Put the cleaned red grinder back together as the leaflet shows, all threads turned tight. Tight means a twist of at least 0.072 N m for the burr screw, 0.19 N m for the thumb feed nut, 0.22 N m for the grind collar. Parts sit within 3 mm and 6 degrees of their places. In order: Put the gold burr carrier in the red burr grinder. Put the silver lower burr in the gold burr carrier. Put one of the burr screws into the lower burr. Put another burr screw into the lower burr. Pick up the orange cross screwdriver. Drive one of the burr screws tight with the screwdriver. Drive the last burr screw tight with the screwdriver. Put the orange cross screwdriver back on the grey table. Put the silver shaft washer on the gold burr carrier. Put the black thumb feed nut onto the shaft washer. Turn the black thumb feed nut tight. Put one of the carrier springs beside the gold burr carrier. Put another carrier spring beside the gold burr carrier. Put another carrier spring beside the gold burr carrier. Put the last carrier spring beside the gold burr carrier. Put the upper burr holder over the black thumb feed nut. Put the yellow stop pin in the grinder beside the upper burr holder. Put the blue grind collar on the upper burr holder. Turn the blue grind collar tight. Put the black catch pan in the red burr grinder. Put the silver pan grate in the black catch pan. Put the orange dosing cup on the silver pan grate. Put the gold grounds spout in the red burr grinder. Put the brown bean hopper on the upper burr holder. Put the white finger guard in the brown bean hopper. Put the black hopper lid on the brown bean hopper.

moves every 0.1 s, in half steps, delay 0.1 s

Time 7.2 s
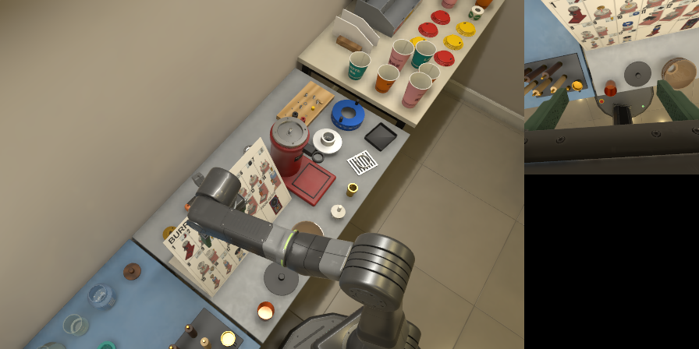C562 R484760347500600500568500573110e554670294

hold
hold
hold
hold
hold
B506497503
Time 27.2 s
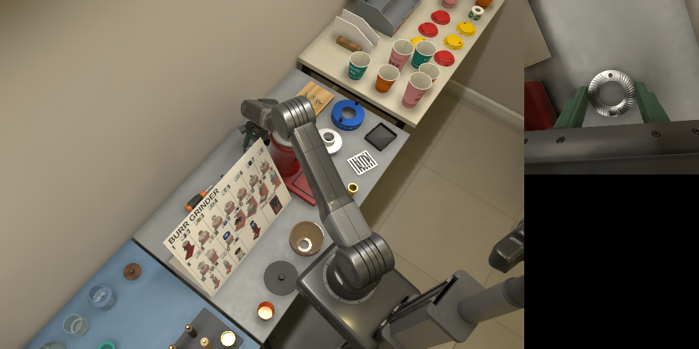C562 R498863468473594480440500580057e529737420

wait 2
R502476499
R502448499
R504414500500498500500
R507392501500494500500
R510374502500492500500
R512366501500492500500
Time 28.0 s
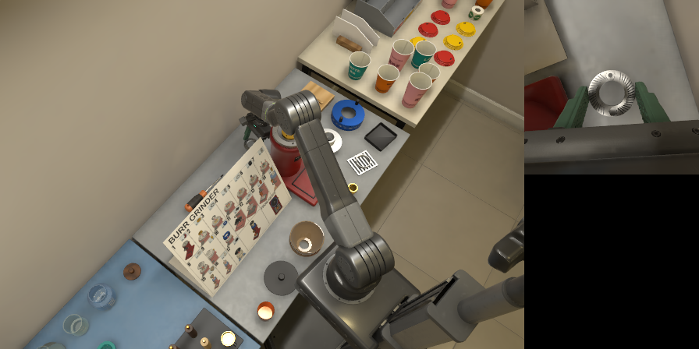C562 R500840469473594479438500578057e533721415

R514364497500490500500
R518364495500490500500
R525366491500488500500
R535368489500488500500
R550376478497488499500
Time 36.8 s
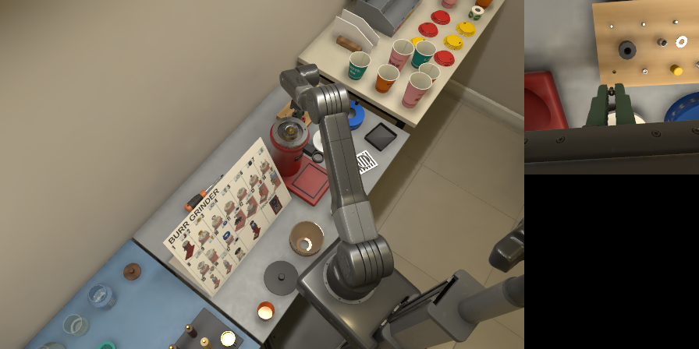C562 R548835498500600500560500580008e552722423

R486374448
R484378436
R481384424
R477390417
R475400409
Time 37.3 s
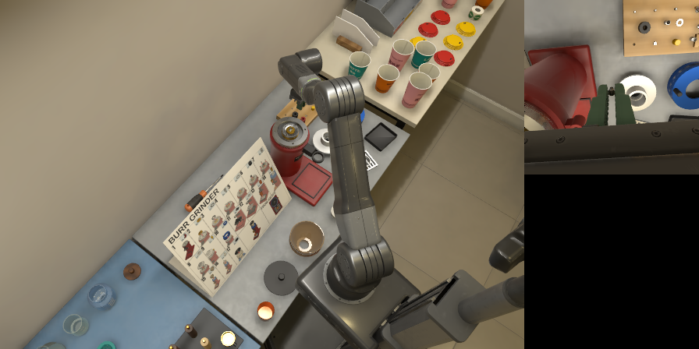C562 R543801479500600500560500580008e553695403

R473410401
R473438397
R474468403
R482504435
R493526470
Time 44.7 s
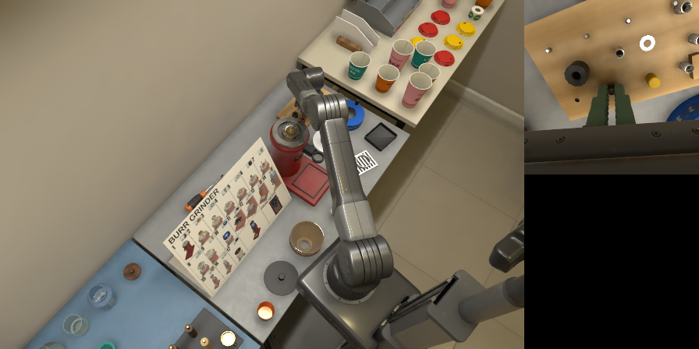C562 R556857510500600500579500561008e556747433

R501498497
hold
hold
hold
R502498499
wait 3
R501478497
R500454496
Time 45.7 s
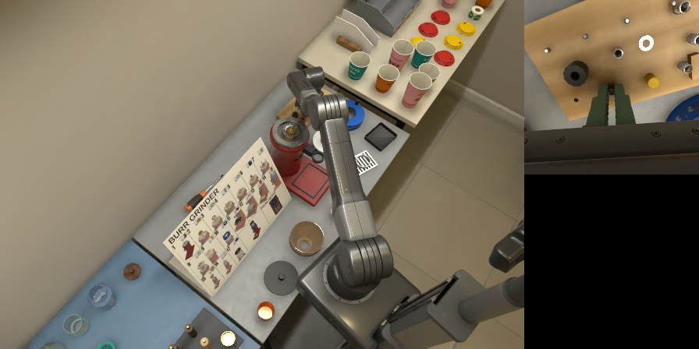C562 R557855511500600500579500561008e556746433

R499426494500498500500
R496408488500496500500
R491392478500494500500
R486384464500492500500
R479382452500492500500
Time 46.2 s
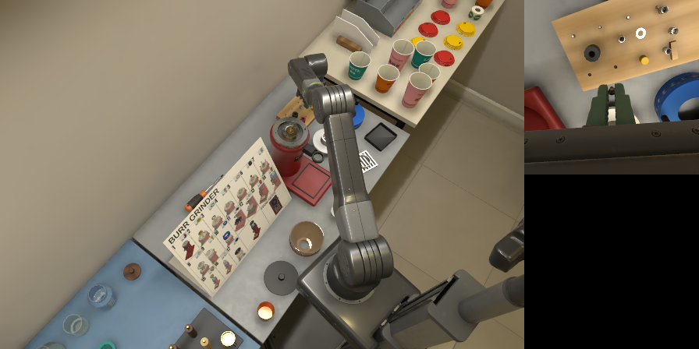C562 R555828505500600501576500565008e556726425

R475388439500490500500
R469396428500490500500
R467404420498490501500
R463410413498490501500
R461418408499490498500
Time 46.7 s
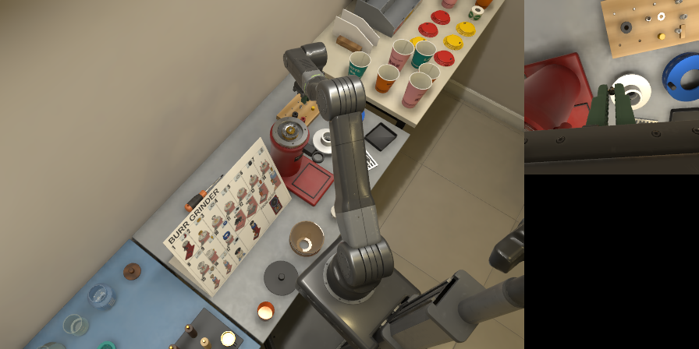C562 R547804488500600501570500571008e554699407

R458426402499490498500
R457434396498490501500
R454446391498490501500
R453460389500490500500
R455486397500490500500
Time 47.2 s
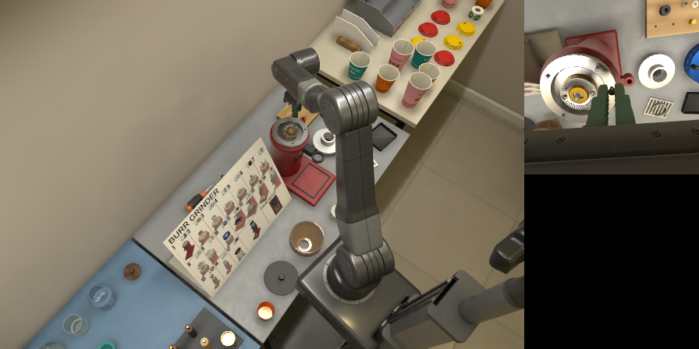C562 R535788460500600501563499577008e553680383

R462512411497492499500
R477530444
R490534476500498500500
R499522494
hold
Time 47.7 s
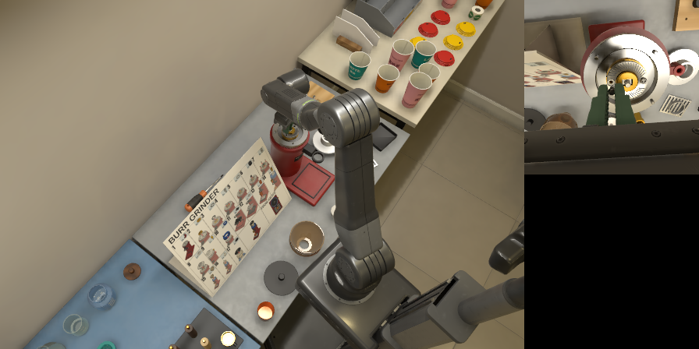C562 R530794448500600501560499580008e550678378

hold
hold
R501502497
R501506497
R501508497
R501508497
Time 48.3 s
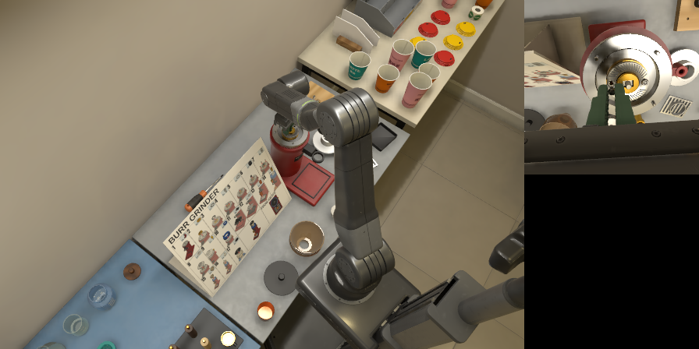C562 R530795448500600501560499580008e550678378

R501508497
R501510497
R501508497
R501506497
hold
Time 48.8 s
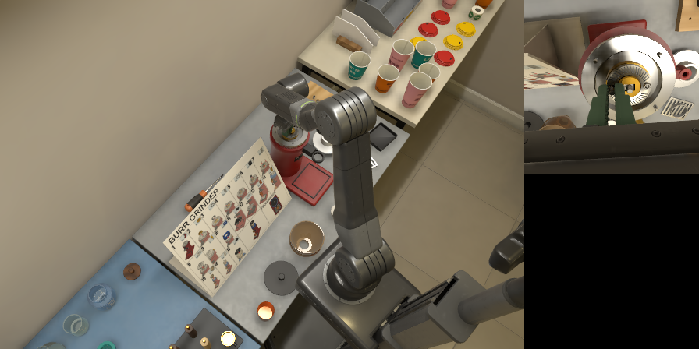C562 R530798448500600501560499580008e549679379

hold
hold
R501500497500500500507
hold
hold
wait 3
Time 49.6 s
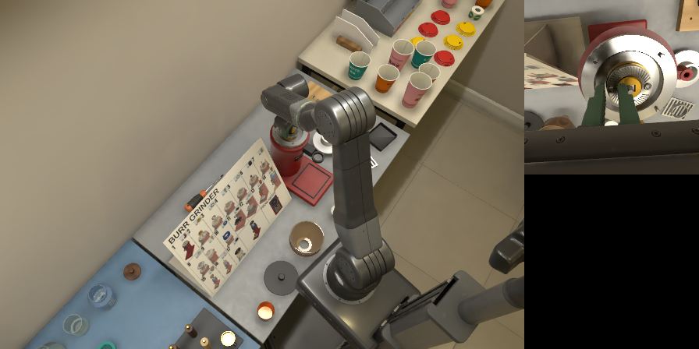C562 R530798448500600500560499580015e549679380

R500488500
R500472500
R501470497
hold
hold
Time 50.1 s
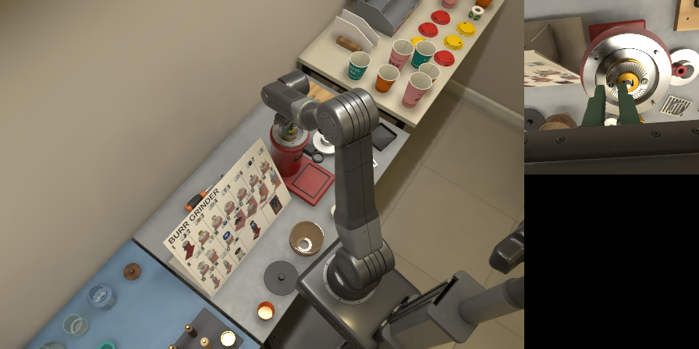C562 R530794448500600501560499580015e550678377

hold
hold
R495478496501494502500
R484458490501488502535
R455448479502478504500
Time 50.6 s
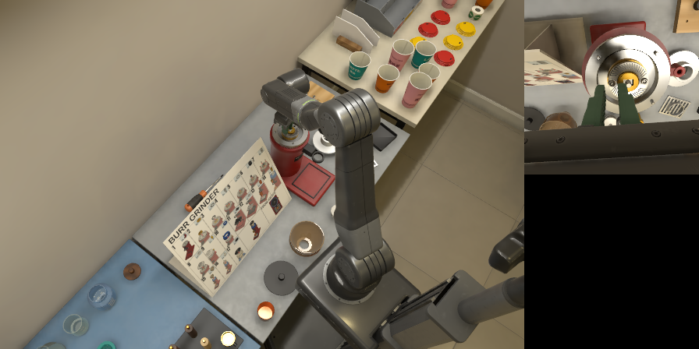C562 R529790447500600501557500582015e551676375

R424452467503470505500
R401462457503462505500
R387476453504458507500
R384492450502456508500
R383506449500454509500
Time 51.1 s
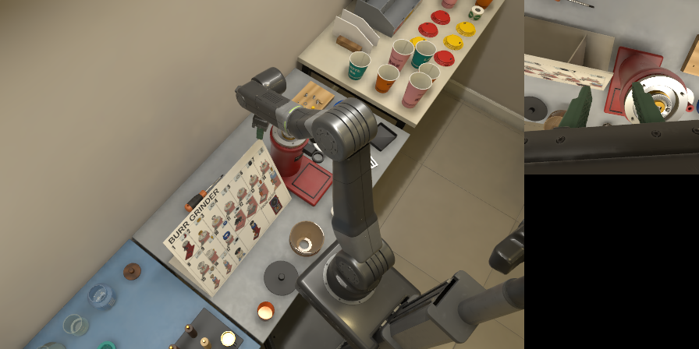C562 R503782437494600502525499597050e545675366

R384520450500454509500
R386534451501452511500
R391550451499452512500
R399562454498452510500
R407574456498454510500
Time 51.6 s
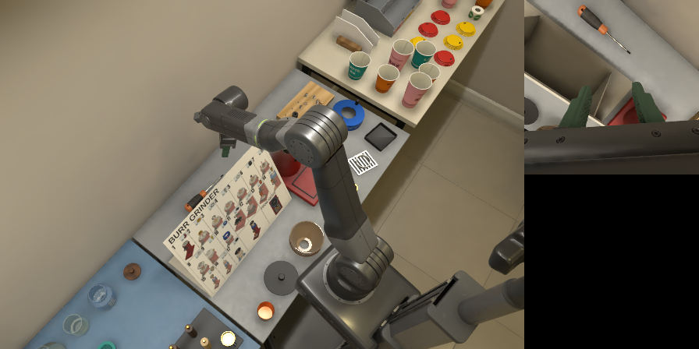C562 R470794423485599497477500597050e530681367

R415584459497456508500
R426594462496456509500
R437604465496458509500
R448612471496460509500
R457616475497462506500
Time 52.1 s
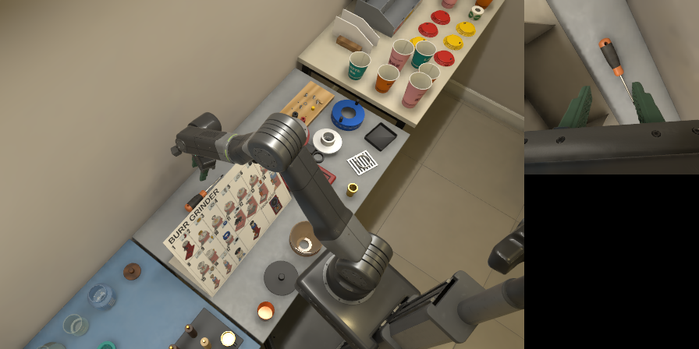C562 R453818414482598488444500583050e511697372

R466620479497466506500
R475620482497468506500
R484612486497474506500
R490598489497480504500
R496574493499488503500
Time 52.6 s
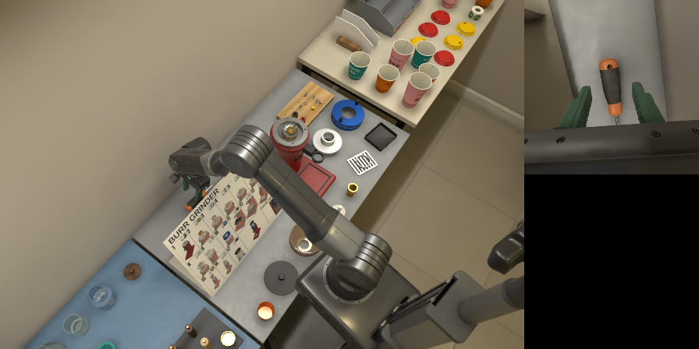C562 R446849410483596480424500565050e496719379

R499550494498492501500
R501522497
hold
R503498501
hold
hold
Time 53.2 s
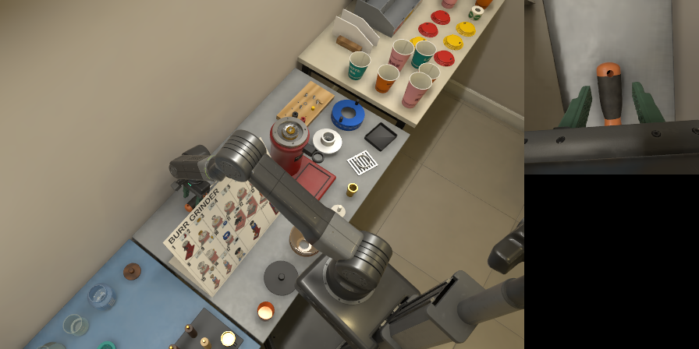C562 R446855409483596478422500563050e494724380

hold
hold
R503500501
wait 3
R505514497
R506532495
R502536495
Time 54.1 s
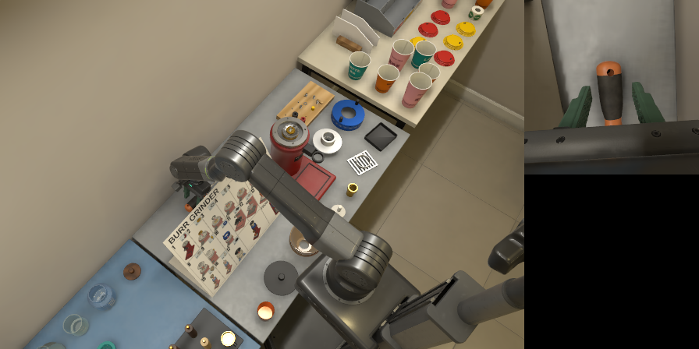C562 R446859409483596478422501563050e493727381

R497528495501500502500
R500514496
hold
hold
R502498499500500500460
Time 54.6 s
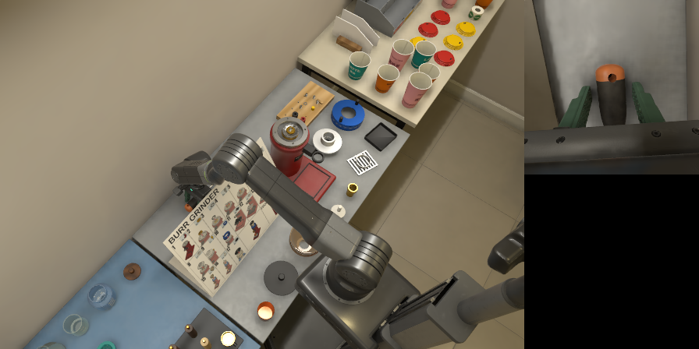C562 R446863408483596478422500563050e492729381

R500500500500500500460
R500500500500500500460
R503498501500500500460
hold
hold
hold
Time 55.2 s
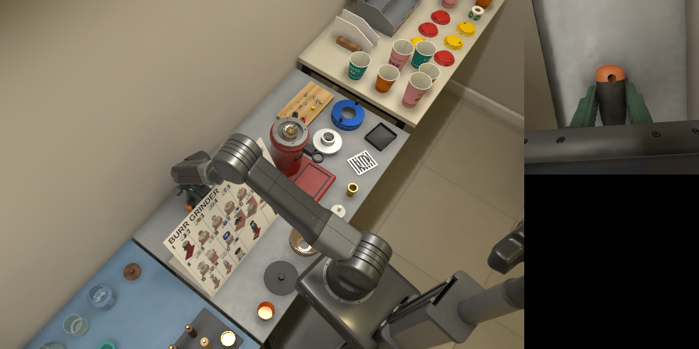C562 R446863408483596478422500563033e492730381

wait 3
R502474499
R502446499
R505416502
R509396504
R513376507
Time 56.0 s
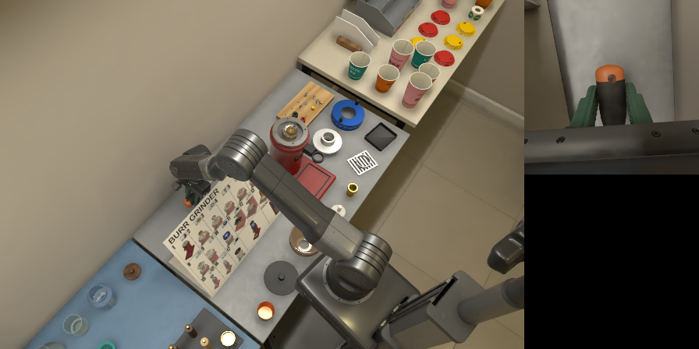C562 R446847409482596479422500563033e497717379

R515368508
R521366509
R526368511
R530368514
R538370516
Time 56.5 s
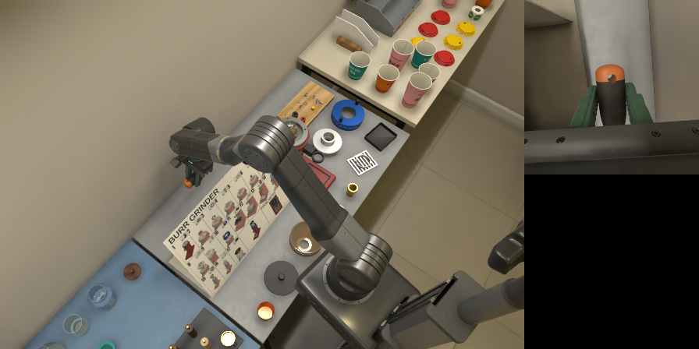C562 R452812412482596479422500563033e512696372

R546374519500506500500
R554378521500514500500
R564384527499528498500
R575392531499542498500
R588406535500552500500
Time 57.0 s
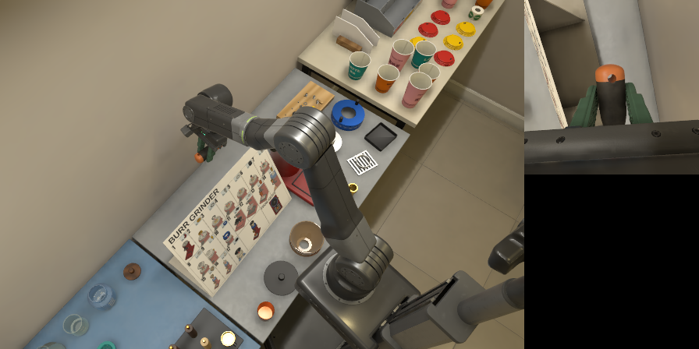C562 R467781418479596482436500577033e533679366

R599420538500558500500
R611442543500564500500
R619464546499568498500
R626486547499572498500
R627504549501574497500
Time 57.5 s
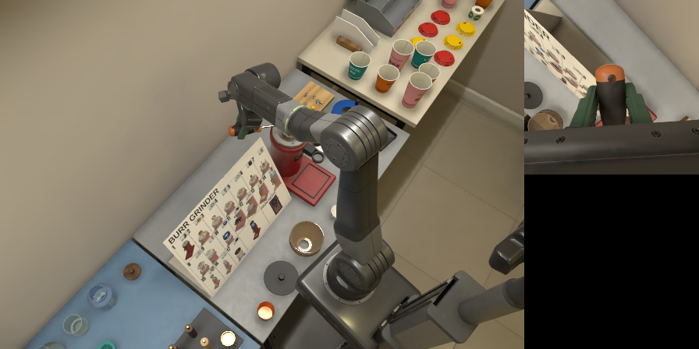C562 R497767430472596497491501600033e553670359

R626520547502576499500
R625532545502576499500
R624542543501578497500
R623552544499578498500
R620560543501578497500
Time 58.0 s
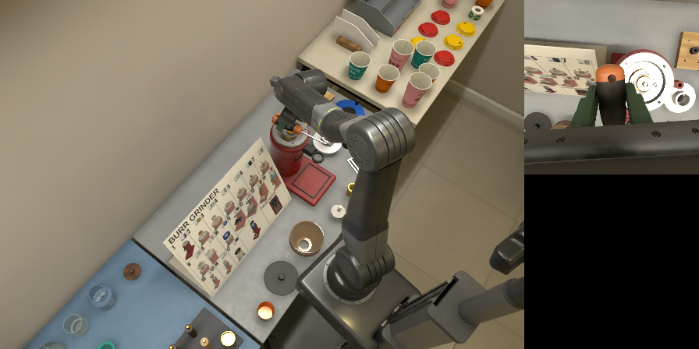C562 R530776443477596516559501581033e563668359

R618564540501578497500
R615568539501578497500
R613572540502578499500
R613576538500576500500
R612576536499576498500
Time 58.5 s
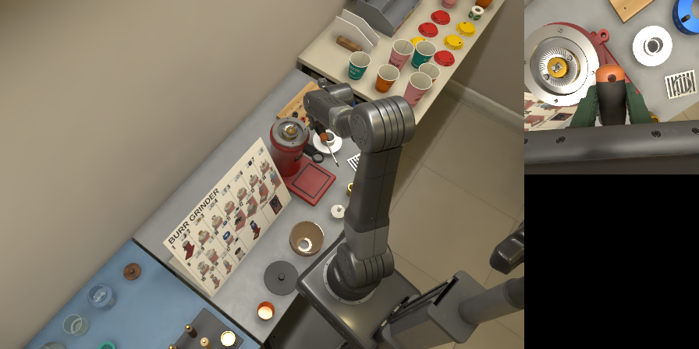C562 R564797454495596527599501516033e566672372

R609578535501574497500
R604582536501572497500
R601584537500572500500
R588578535500570500500
R536556522501558497500
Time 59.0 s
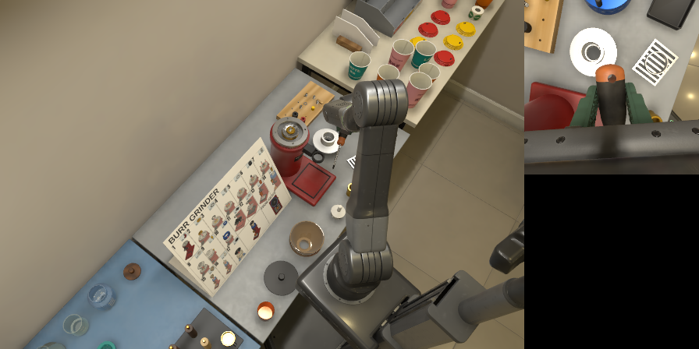C562 R588816463511596524590501457033e571685395

R483530507501542497500
R453508497502522499500
R455500492
R474496493
R491498496
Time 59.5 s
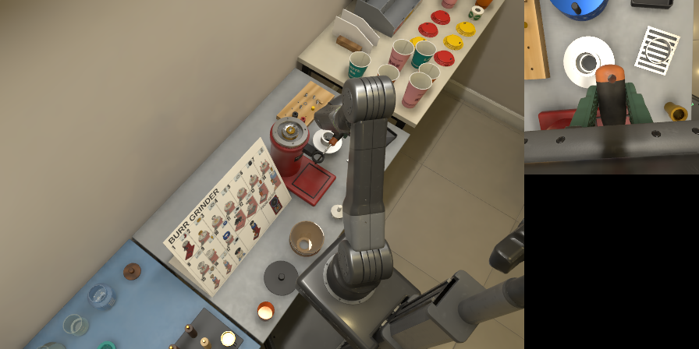C562 R581819464517596522580500440033e566688398

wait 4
R498498496
hold
R497498495
hold
hold
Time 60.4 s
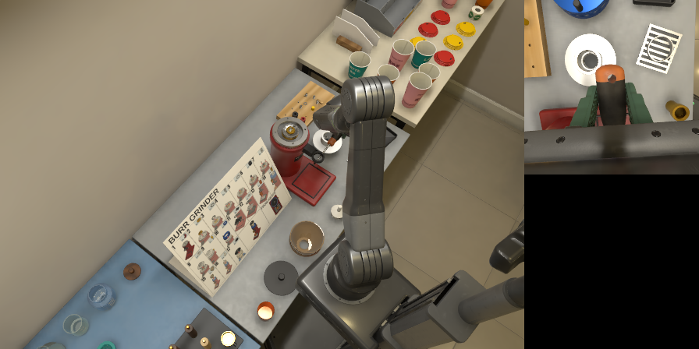C562 R581819464516596522580500440033e565688398

hold
R501484497
R501470497
R498458496496500502500
R497454495493500504500
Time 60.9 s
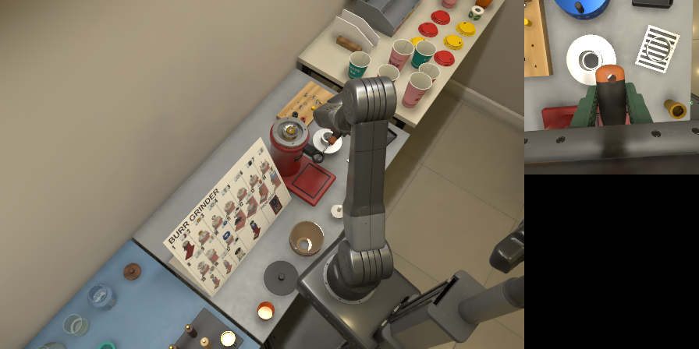C562 R581813464516596521580500440033e566685395

R494450492492500506500
R493450486490500507500
R489452483490500507500
R486452478490500507500
R483454475490500507500
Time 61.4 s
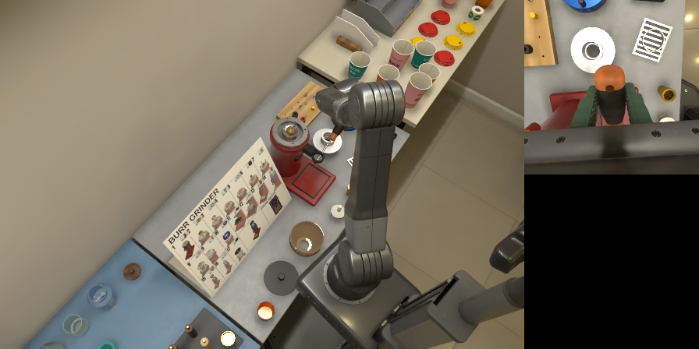C562 R578802461511598515580500440032e567680386

R482456474490500507500
R480458470489500508500
R479462468487500509500
R478466466487500509500
R474468464487500509500
